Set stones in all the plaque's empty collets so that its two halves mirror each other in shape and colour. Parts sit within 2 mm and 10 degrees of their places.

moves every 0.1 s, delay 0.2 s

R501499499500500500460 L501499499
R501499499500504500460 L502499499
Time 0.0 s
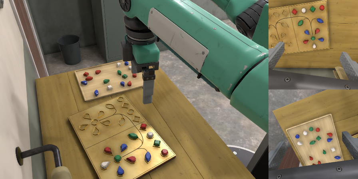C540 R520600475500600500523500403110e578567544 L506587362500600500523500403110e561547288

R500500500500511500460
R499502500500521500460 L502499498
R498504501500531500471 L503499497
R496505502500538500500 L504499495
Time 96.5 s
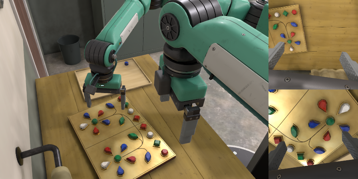C540 R478636396500600500400500509110e519567476 L523587334500600500523500403110e579550262

R511477517
R507485510
R504493505
hold
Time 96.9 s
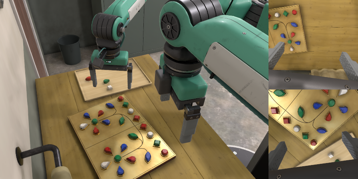C540 R483622405500600500400500508110e524558487 L523587334500600500523500403110e579550262

hold
hold
hold
hold
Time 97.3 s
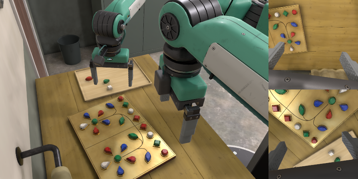C540 R484621405500600500400500508110e525557488 L523587334500600500523500403110e579550262

hold
hold
hold
hold
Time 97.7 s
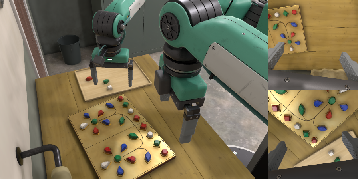C540 R484621405500600500400500508110e525557488 L523587334500600500523500403110e579550262

done
